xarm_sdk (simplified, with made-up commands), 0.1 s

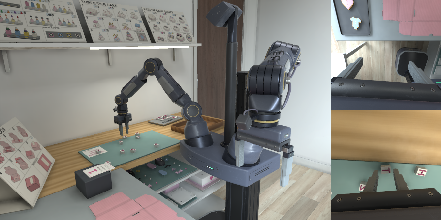R 315 -578 852, 0 0 -100, -97 -24 0, 36. L 421 463 1052, 0 0 -100, 0 -100 0, 110. Base. Camera 902 756 1339, -55 -80 -23, -82 58 -4
right.set_servo_cartesian([315.4, -577.8, 851.9, -179.9, 0.2, -76.4])
right.set_gripper_position(277)
left.set_servo_cartesian([421.2, 462.9, 1051.8, 179.9, 0.1, 0.0])
left.set_gripper_position(850)
base.move(0.0, 0.0, 0.0)

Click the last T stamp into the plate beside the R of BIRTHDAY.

right.set_servo_cartesian([316.0, -577.2, 850.8, -180.0, 0.2, -76.9])
left.set_servo_cartesian([421.3, 463.0, 1051.5, 179.9, 0.0, 0.0])
base.move(-0.1, 0.0, 0.0)
